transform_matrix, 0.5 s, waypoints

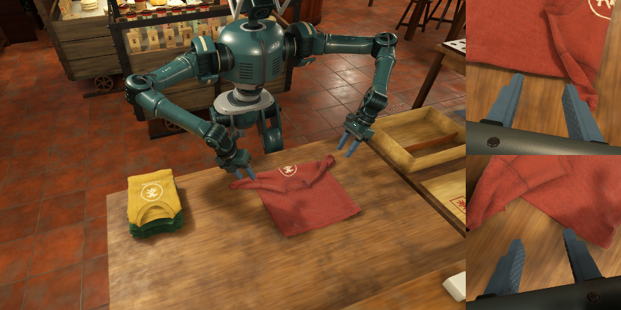R 477 -190 935, 12 43 -89, 63 66 40, 43. L 477 209 934, 11 -44 -89, -99 3 -14, 44. Base. Camera 1132 -439 1691, -70 22 -68, 31 95 -2
right matrix: -0.768 0.629 0.117 0.477 0.610 0.664 0.432 -0.190 0.194 0.404 -0.894 0.935; gripper: 0.043
left matrix: -0.084 -0.990 0.111 0.477 -0.897 0.027 -0.441 0.209 0.434 -0.137 -0.891 0.934; gripper: 0.044
base: 0.000 0.000 0.000

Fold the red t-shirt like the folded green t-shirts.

right matrix: -0.699 0.709 0.092 0.494 0.669 0.603 0.434 -0.164 0.252 0.365 -0.896 0.944
left matrix: -0.036 -0.996 0.081 0.492 -0.900 -0.003 -0.436 0.189 0.435 -0.089 -0.896 0.943
